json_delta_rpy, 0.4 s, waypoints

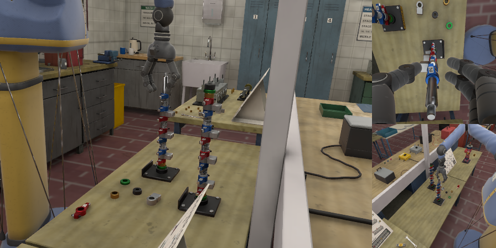R 571 -343 379, 0 0 -100, -91 41 0, 46, tips 0 -35 177, 15 33 178, -15 33 178. Base. Camera 651 -1613 602, 2 96 -28, 100 -1 6

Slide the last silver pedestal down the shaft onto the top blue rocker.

{"arm": {"position": {"x": -34.3, "y": -65.2, "z": -23.9}, "rotation": {"roll": 2.0, "pitch": -0.3, "yaw": -35.3}, "grip": 0.29, "thumb": {"thumb_x": 0.0, "thumb_y": 1.0, "thumb_z": 0.0}, "index": {"index_x": 0.0, "index_y": -0.2, "index_z": 0.0}, "middle": {"middle_x": 0.0, "middle_y": -0.6, "middle_z": -0.3}}}
